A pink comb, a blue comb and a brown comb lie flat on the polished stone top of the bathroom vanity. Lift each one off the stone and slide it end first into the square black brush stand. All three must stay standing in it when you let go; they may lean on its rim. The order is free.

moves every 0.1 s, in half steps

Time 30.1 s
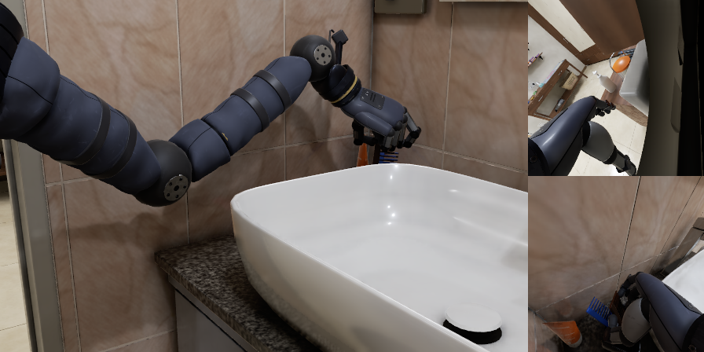C516 R552562517517588545594500465023t517521607i517572608m506545563r490543556l478541551e461556462 L424521542500600500478500402096t515512623i521394624m504394625r487393622l472396602e339484505

Rt497494500i499507499m500499503r500499502l500499502
Rt499496500m500499506r500497503l501497503
Rm500500506r500498506l500498505
Rm500500506r500499504l500499503
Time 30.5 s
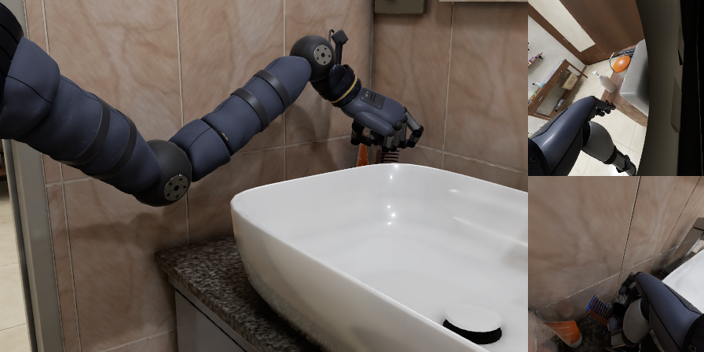C516 R552562517517588545594500465030t516516607i516578608m506544569r490540560l478539555e461556462 L424520542500600500478500402096t515512623i521394624m504394625r487393622l472396602e339484505

R497500500i500499500m500500506l500500502
R490498498497492505500i500499500r500500502l501500502
R481496495495484509500
R465498493493474514500r500500502
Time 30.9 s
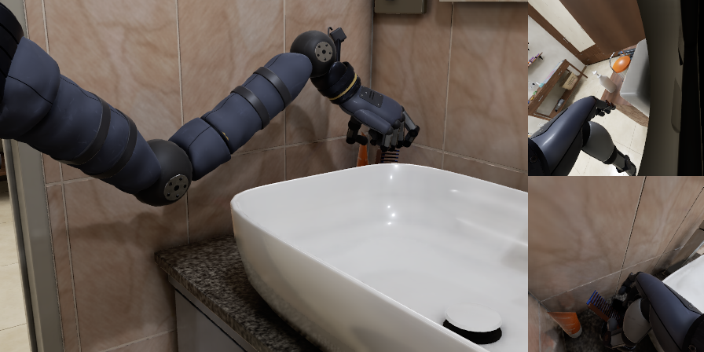C516 R549561517509589544596504473030t516516607i516577608m506544574r490541563l479539557e461556462 L424521542500600500478500402096t515512623i521394624m504394625r487393622l472396602e339484505

R444506492493466514500r500500502l500500502
R424514490496458514500r500500502
R410524489499452514500r500500502
R408532486503450513500e483552457
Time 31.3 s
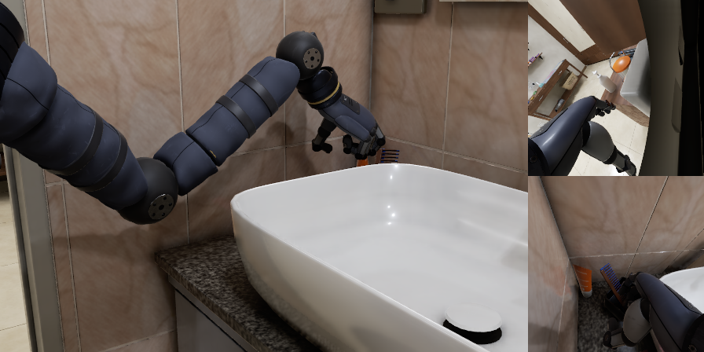C516 R531565515486590541599513505030t516516607i516577608m506544574r490540565l478539559e456562460 L424521542500600500478500402096t515512623i521394624m504394625r487393622l472396602e339484505

R406540487505448509500e490562432
R409552485508448504500e489568415
R410562486513450500500e483570405
R420568491512458493500e484564396
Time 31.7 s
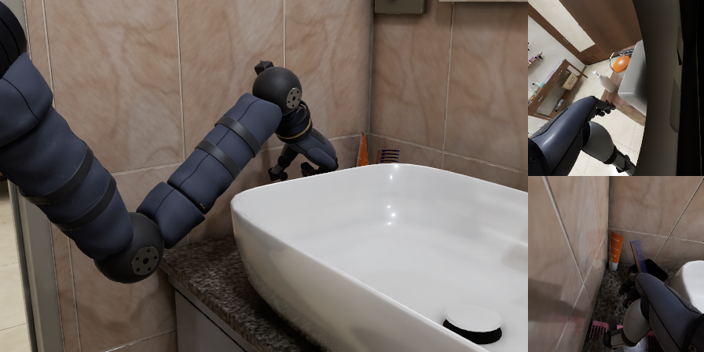C516 R511577512471587539590512541030t516516607i516577608m506544574r490540566l479539559e453576443 L424521542500600500478500402096t515512623i521394624m504394625r487393622l472396602e339484505

R436570496511466488500e478550409
R456564500508476485500e481534424
R473552502505484488500e491522440
R487530500504492492500e499510464
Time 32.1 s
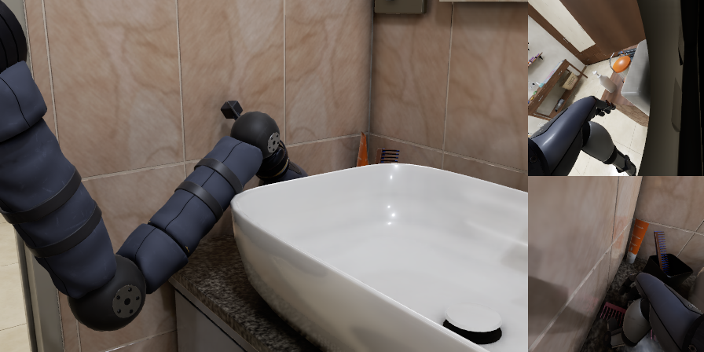C516 R502589512473588538583501556030t516516607i516577608m506544574r490540566l479539559e450584426 L423520542500600500478500402096t515512623i521394624m504394625r487393622l472396602e338484505

Re501504486
hold
R504502499
R506504498
R506518498498504501500
